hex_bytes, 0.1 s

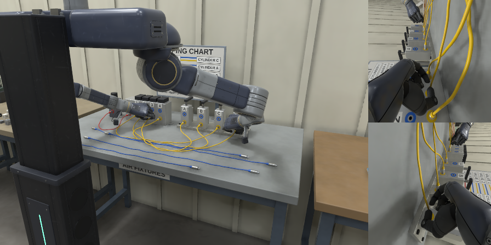R 249 479 1230, 31 64 70, -91 -1 41, 4, tips 20 34 104, 18 62 107, 7 44 69, -10 40 62, -21 40 57. L -188 477 1426, 44 63 64, -89 21 40, 3, tips 19 -34 104, 18 -62 107, 7 -43 72, -10 -40 64, -21 -39 58. Base. Camera 1366, 0 33 94, 100 0 0

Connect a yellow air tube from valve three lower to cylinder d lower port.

7F97F87A0815804813D568008008008008008008007FF8238027FE8147FC7FA8107F580179F7E080D7E7D62800800800800800800800800800800800800800800800805800801
